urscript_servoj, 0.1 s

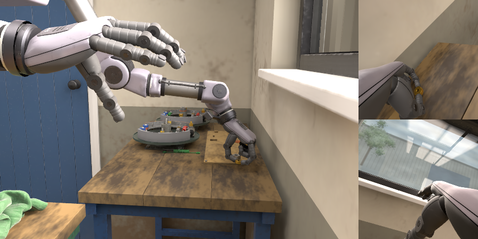R joints -37 8 140 6 -20 19, 381 -256 310, 70 26 -67, 71 -17 68, 96, tips 15 -12 123, 26 105 124, 5 106 125, -16 106 122, -40 102 103. L joints 19 11 64 29 -55 -32, 551 320 18, -8 -2 -100, -93 35 7, 6, tips 15 -30 108, 22 -60 109, 5 -44 68, -11 -40 60, -27 -38 55. Torso joints 618. Base. Camera 473 -675 346, -11 98 -19, 99 11 0
servoj([-0.6493, 0.1450, 2.4495, 0.1016, -0.3456, 0.3290]) # right
rq_move(0) # right
set_thumb([0.015, -0.012, 0.123]) # right
set_index([0.026, 0.105, 0.124]) # right
set_middle([0.005, 0.106, 0.125]) # right
set_ring([-0.016, 0.106, 0.122]) # right
set_little([-0.040, 0.102, 0.103]) # right
servoj([0.3307, 0.1844, 1.1180, 0.5059, -0.9619, -0.5505]) # left
rq_move(238) # left
set_thumb([0.015, -0.030, 0.108]) # left
set_index([0.022, -0.060, 0.109]) # left
set_middle([0.005, -0.044, 0.068]) # left
set_ring([-0.011, -0.040, 0.060]) # left
set_little([-0.027, -0.038, 0.055]) # left
set_torso([0.618])
set_base([0.000, 0.000, 0.0000])

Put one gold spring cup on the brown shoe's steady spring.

servoj([-0.6490, 0.1438, 2.4494, 0.1018, -0.3457, 0.3279]) # right
servoj([0.2358, 0.2255, 1.2933, 0.4072, -1.1032, -0.2121]) # left
rq_move(255) # left
set_thumb([0.017, -0.037, 0.106]) # left
set_index([0.022, -0.054, 0.107]) # left
set_middle([0.005, -0.044, 0.066]) # left
set_ring([-0.011, -0.040, 0.058]) # left
set_little([-0.027, -0.038, 0.054]) # left
